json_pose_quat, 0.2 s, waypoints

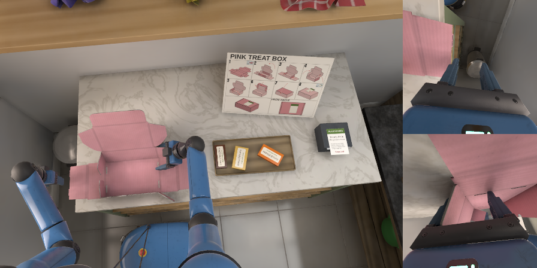R 492 -37 20, -2 72 -70, -100 -2 1, 78. L 409 400 43, 0 1 -100, -4 100 1, 50. Base. Camera 178 -208 1292, 31 -1 -95, -5 -100 0
{"right": {"position": [0.492, -0.037, 0.020], "rotation": [0.269, -0.658, 0.645, 0.281], "gripper": 0.078}, "left": {"position": [0.409, 0.400, 0.043], "rotation": [0.002, -0.018, 1.000, 0.003], "gripper": 0.050}, "base": [0.000, 0.000, 0.000]}

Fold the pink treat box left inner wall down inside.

{"right": {"position": [0.482, -0.038, 0.008], "rotation": [0.273, -0.662, 0.645, 0.268], "gripper": 0.067}, "left": {"position": [0.410, 0.400, 0.042], "rotation": [0.001, -0.018, 1.000, 0.003]}}
